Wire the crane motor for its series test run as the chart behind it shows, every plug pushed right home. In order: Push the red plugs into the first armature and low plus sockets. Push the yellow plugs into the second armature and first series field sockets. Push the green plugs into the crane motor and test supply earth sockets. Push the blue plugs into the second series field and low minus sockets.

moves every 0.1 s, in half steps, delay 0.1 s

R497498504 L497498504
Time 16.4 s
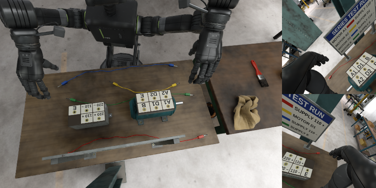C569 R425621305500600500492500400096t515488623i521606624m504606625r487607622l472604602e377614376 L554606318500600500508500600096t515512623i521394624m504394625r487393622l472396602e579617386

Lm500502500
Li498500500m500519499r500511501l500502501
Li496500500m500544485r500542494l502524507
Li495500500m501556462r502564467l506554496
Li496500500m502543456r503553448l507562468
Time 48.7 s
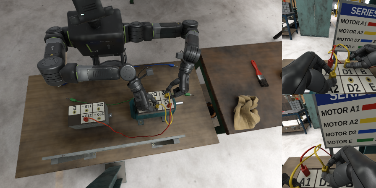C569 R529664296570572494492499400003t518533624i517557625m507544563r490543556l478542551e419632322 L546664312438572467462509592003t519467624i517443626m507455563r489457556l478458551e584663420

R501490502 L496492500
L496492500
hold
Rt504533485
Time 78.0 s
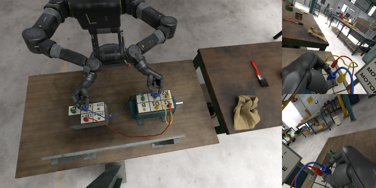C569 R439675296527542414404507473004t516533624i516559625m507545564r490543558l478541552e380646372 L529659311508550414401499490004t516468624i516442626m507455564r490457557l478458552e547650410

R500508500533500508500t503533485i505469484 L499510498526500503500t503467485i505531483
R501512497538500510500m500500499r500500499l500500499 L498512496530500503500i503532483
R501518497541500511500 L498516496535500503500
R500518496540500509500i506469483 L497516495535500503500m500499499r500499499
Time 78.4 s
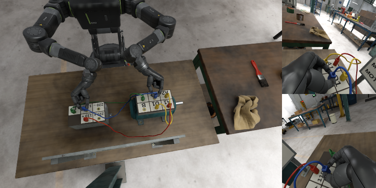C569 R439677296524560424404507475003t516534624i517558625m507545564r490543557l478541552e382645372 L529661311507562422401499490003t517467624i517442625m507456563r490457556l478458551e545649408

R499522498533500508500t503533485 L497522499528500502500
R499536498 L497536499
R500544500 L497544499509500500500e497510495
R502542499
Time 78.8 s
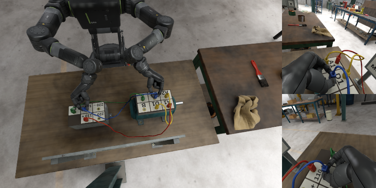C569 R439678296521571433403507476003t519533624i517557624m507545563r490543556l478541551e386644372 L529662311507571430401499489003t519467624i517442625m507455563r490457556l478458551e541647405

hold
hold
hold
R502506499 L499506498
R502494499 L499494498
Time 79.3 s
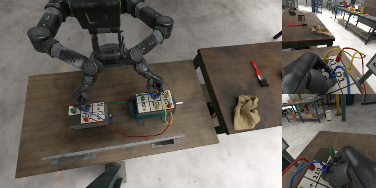C569 R439681296521572433403506476004t519532625i517556624m507545563r490543556l478541551e387645372 L529665311507572431401500489003t519467624i517443625m507455563r490457556l478458551e541647405

R502492499 L499492498
R500494500
hold
hold
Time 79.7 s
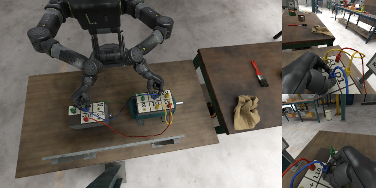C569 R439680295521573435403506476004t517533625i516557624m507545563r490543556l478541551e387645372 L529664310507573432401499489003t517467624i517443625m507455563r490457556l478458551e541647405

Rt501531486i505474487 L498498501t501483494i502517493
R498500501t499515494i502489495m500500502r500499504l501500502 L498500501t501500500i500501500
R498502501t498496499i499508500m499499507l501497505 L498502501t500501500i500499500
Rt498489500i499515501m499499510r500498508l501498505 L497504504t500501500i500498500
R499502503t498487500i499516501l500499503 Lt500501500i500498500
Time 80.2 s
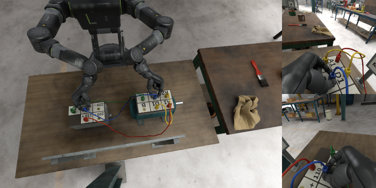C569 R439680295521573435403507476005t517532624i516559624m507544566r490542559l478541553e386644372 L529664310507573432401499489006t517469625i516441626m507455563r490457556l478458551e541647405

R496496506i499514501m500500505r500499505l500500502 L499496507t500502500i500498500
R492480520t500496500i500509500l500500502 L502476521t499508500i500491500m500501504r500502504l501502502
R487460536 L505454540t498511500i499488500r500501503l500501503
R482444558t500501500i500503500l501500502 L514440564t498508500m500501507r500502507l501502505
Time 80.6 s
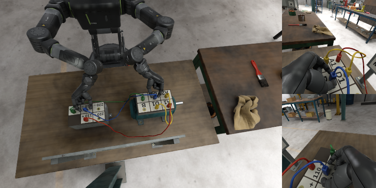C569 R439680296521573435403507476025t515520624i515575625m506544574r490540566l478539557e386644372 L530664311507574433401499489011t517472625i516438626m507455563r490457556l478458552e542646406

R478438576i500501500 L527436580t499503500m500500506r500500504l500501503e547476548
R477440588i499499500e455454518 L542438588m500500506r500500504l500500502e554478558
R476442595i500496500e459432530 L553440592m500501505r500500502l500500502e557480563
R475446598i500495500e465414542 L562446592m500500502r500500502e559490569
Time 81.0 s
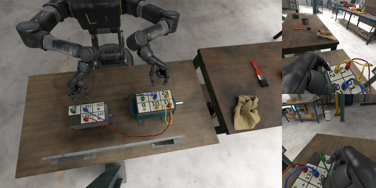C569 R435669309522573435403507476025t515521624i515577625m506544574r490540566l479539559e378636375 L534652325507573432401499489023t515479625i515428626m507456571r490459562l478460556e550642415

R473448598e466400557 L566448590m500500502r500500502e557494572
R473452601e472400565 L568454591r500500502l501500502
R473454603e472414565 L569456588r500501501
R475458602e471440553 L571458587r500501501
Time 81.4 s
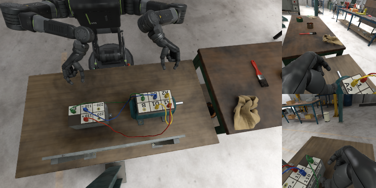C569 R430659327522572434403507476023t515521624i515573625m506544574r490540566l479539559e370619385 L546643342506573432401499489022t515479625i515427626m507456574r490459565l478460558e560640429

R475462598e471460541 L571462583l500501501
R477468583 L563468571
R482476567 L550476555
R488486539 L530486532
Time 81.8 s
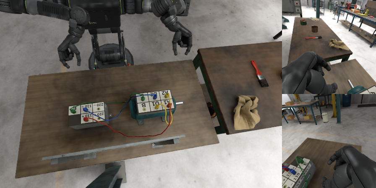C569 R426652345521573435403507476023t515521624i515573625m506544574r490540566l479539559e365609393 L559636358506573432401499489022t515479625i515427626m507456574r490460566l479461560e568642443

R495494516
hold
hold
hold
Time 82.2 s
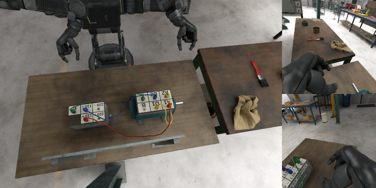C569 R425650350521573435403507476023t515521624i515573625m506544574r490540566l479539559e363608395 L563634362506573432401499490022t515479625i515427626m507456574r490460566l478461560e569643447

L497496504
L497496504
R499498503 L497494504
hold
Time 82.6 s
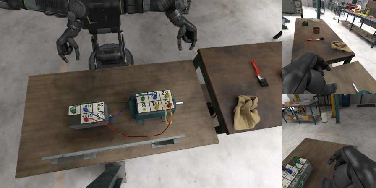C569 R425650350521573435403507476023t515521624i515573625m506544574r490540566l479539559e363608395 L563634362507573432401499489022t515479625i515427626m507456574r490460566l478461560e569643447

hold
hold
L496498502
hold
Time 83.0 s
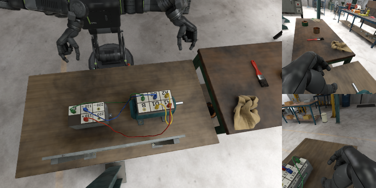C569 R425650350521573435403507476023t515521624i515573625m506544574r490540566l479539559e363608395 L563634362507573432401499489022t515479625i515427626m507456574r490460566l478461560e569643447

hold
hold
hold
hold
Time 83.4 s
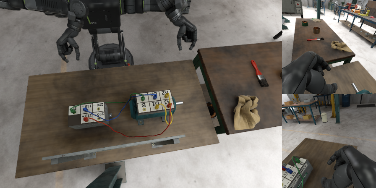C569 R425650350521573435403507476023t515521624i515573625m506544574r490540566l479539559e363608395 L563634362507573432401499489022t515479625i515427626m507456574r490460566l478461560e569643447

hold
hold
hold
hold
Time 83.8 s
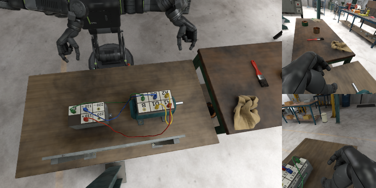C569 R425650350521573435403507476023t515521624i515573625m506544574r490540566l479539559e363608395 L563634362507573432401499489022t515479625i515427626m507456574r490460566l478461560e569643447

done
